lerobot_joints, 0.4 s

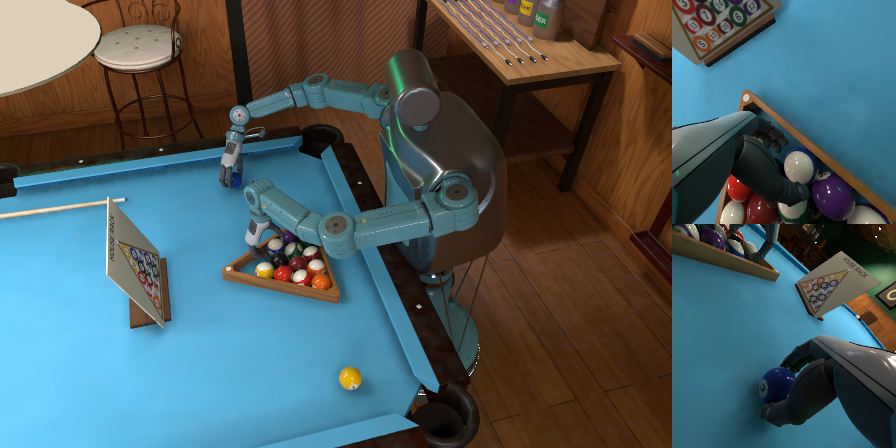R joints 79 59 -80 59 120 -56 -65, 582 -428 789, 0 0 -100, 64 77 0, 52, tips 15 13 125, 21 80 125, 4 80 125. L joints 88 -3 -84 59 73 -89 81, 524 -57 817, -54 -19 -82, -77 -28 57, 62, tips 15 -8 125, 21 -86 125, 4 -85 126. Torso joints 222. Base. Camera 684 1186 2063, -20 -70 -68, -96 27 1
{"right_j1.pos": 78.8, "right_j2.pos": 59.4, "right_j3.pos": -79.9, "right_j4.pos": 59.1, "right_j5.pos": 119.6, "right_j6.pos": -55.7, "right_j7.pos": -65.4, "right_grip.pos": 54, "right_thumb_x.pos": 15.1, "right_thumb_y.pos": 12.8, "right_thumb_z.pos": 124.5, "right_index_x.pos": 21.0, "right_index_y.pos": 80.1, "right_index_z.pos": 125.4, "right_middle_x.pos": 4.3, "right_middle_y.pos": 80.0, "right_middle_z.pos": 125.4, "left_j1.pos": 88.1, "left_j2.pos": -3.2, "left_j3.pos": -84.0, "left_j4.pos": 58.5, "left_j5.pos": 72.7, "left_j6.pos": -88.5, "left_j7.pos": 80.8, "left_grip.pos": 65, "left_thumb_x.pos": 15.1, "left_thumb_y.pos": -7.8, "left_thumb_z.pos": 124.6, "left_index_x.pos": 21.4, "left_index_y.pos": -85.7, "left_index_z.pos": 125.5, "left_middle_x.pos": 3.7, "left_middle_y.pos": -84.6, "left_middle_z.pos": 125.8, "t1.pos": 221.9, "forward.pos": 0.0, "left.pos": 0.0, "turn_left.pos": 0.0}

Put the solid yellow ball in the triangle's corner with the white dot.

{"right_j1.pos": 79.8, "right_j2.pos": 60.2, "right_j3.pos": -79.8, "right_j4.pos": 60.4, "right_j5.pos": 118.9, "right_j6.pos": -56.4, "right_j7.pos": -64.1, "right_grip.pos": 38, "right_thumb_x.pos": 16.1, "right_thumb_y.pos": 26.8, "right_thumb_z.pos": 122.5, "right_index_x.pos": 21.0, "right_index_y.pos": 70.1, "right_index_z.pos": 124.4, "right_middle_x.pos": 4.3, "right_middle_y.pos": 74.0, "right_middle_z.pos": 124.4, "left_j1.pos": 90.9, "left_j2.pos": 11.2, "left_j3.pos": -81.5, "left_j4.pos": 78.1, "left_j5.pos": 72.0, "left_j6.pos": -91.7, "left_j7.pos": 79.9, "left_grip.pos": 67, "left_thumb_x.pos": 15.2, "left_thumb_y.pos": -6.8, "left_thumb_z.pos": 124.6, "left_index_x.pos": 21.4, "left_index_y.pos": -85.7, "left_index_z.pos": 125.4, "left_middle_x.pos": 3.7, "left_middle_y.pos": -85.6, "left_middle_z.pos": 125.8, "t1.pos": 221.9, "forward.pos": 0.0, "left.pos": 0.0, "turn_left.pos": 0.0}
